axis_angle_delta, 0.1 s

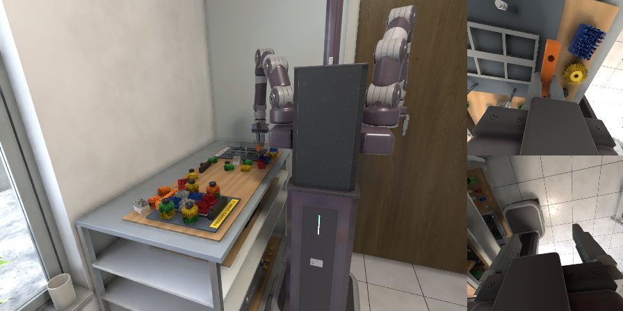R 307 -277 191, 0 0 -100, 0 -100 0, 94. L 340 379 86, -1 0 -100, 0 -100 0, 16. Base. Camera -1042 -30 494, 87 37 -31, 38 -92 -5

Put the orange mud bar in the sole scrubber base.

right position: -0.1 0.0 0.0; rotation: -0.64 -0.70 -0.32 0.1
left position: 0.1 -0.2 -1.0; rotation: -0.10 -0.99 0.11 0.4; gripper: 0.0
base: 0.0 0.0 0.0
